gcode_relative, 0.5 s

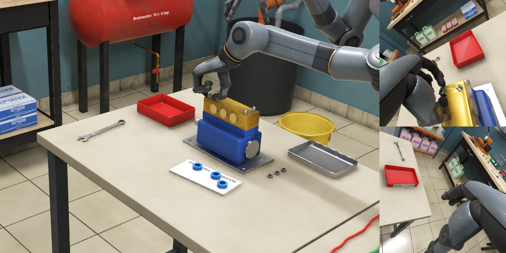R 480 -174 263, 0 0 -100, 100 0 0, 96, tips 17 -13 122, 29 106 123, 6 107 125, -18 107 121. L 590 189 140, -2 0 -100, -89 46 1, 9, tips 16 -29 108, 26 -64 109, 6 -43 71, -13 -40 64. Base. Camera 634 1745 787, 0 -90 -43, -100 -3 5

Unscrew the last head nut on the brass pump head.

T2 G91 G1 X1.2 Y-2.2 Z0.5 A0.3 B-0.5 C-51.8 S0.1
T2 M100 (thumb) 1.1 -5.1 0.0
T2 M100 (index) -1.8 8.1 0.1
T2 M100 (middle) 0.0 0.1 1.4
T2 M100 (ring) 0.1 0.1 1.2
